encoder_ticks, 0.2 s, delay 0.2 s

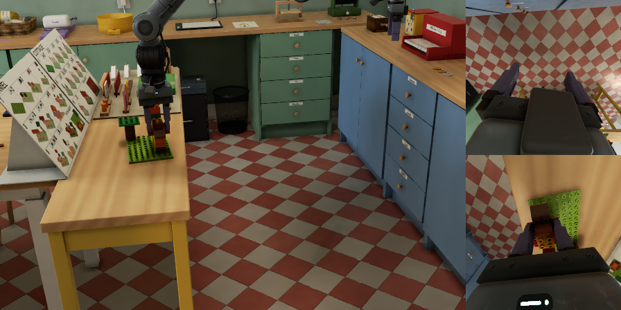R joints -44 67 -91 61 45 4 -15, -267 -613 849, 0 0 -100, -94 -34 0, 42. L joints 12 -2 -10 88 2 -100 8, 495 170 945, 0 0 -100, 0 -100 0, 94. Torso joints 607. Base. Camera 155 -2036 1389, -13 91 -40, 99 13 -4
1548,2810,1013,2738,2560,2098,1877,42,2181,2029,1934,3049,2075,913,2136,94,607,0,0,2048

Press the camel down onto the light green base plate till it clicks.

1545,2819,1012,2756,2564,2090,1871,42,2181,2029,1934,3049,2075,913,2136,94,607,0,0,2048
